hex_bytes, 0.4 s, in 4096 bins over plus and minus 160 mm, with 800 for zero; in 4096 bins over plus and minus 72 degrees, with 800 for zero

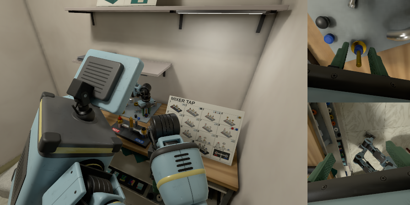R 33 470 313, 0 100 0, -30 0 -95, 110. L -49 647 930, 1 100 0, 85 -1 53, 42. Base. Camera 687, 1 51 86, 100 -1 0

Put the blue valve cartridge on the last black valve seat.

800800800800800800000800800800800800800E5F800800800
